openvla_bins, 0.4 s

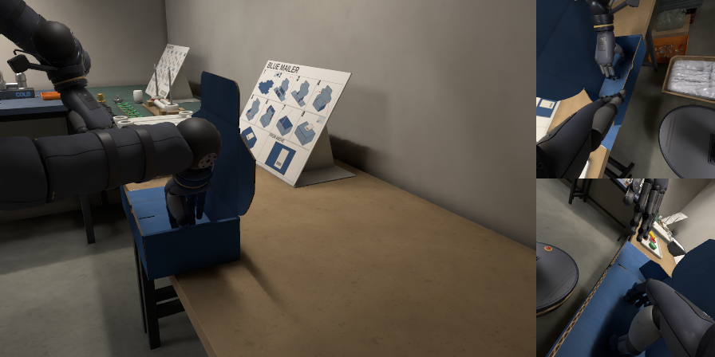R -155 100 751, 0 94 35, -37 -33 87, 64, tips 16 5 124, 20 83 125, 4 85 124, -13 86 122, -27 88 109. L -368 -36 819, -36 85 39, -91 -42 8, 29, tips 57 -103 74, 26 -141 100, 4 -154 102, -18 -147 96, -39 -121 87. Base. Camera 1170, 1 -94 -34

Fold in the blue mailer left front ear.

128 128 128 128 128 128 162 128 128 128 128 128 128 128 128 128 128 128 128 128 128 128 88 132 111 137 91 155 75 125 128 128 128 128 128 128 128 128 128 128 128 128 128 128 128 128 128
